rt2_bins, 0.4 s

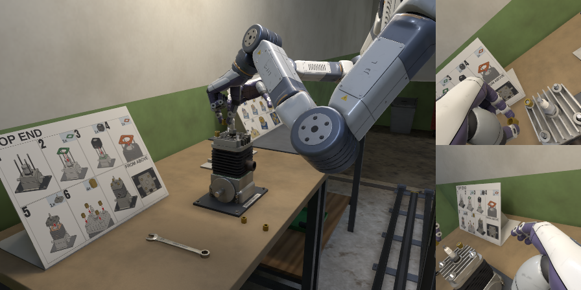R 490 -161 251, -8 82 -57, 100 9 0, 96, tips 15 -20 119, 21 114 120, 4 115 121, -13 115 118, -28 112 97. L 509 75 257, 0 0 -100, -98 21 0, 1, tips 15 -35 125, 16 -58 125, 7 -45 64, -10 -42 56, -22 -42 51. Base. Camera 269 975 469, 26 -92 -29, -96 -28 0

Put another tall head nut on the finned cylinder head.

0 128 128 128 128 128 128 0 128 128 128 128 128 128 128 128 128 128 128 128 128 128 128 108 115 113 127 128 135 255 128 128 128 128 128 128 128 128 128 128 128 128 128 128 128 128 128 128
